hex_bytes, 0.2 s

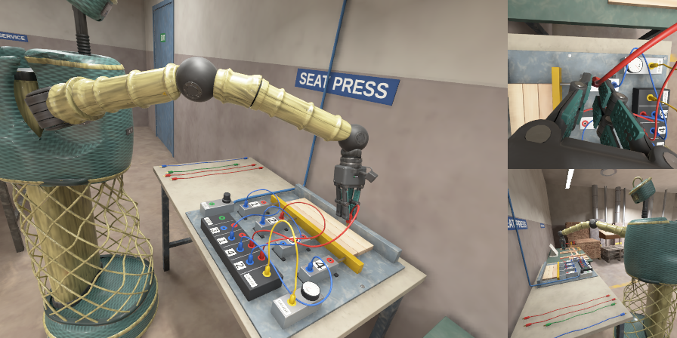R 339 386 673, 7 96 -26, -96 -1 -29, 14. Base. Camera 649, 5 38 92, 99 -12 0

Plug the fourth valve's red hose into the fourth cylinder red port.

8007E3A5781286580FFFB800800800
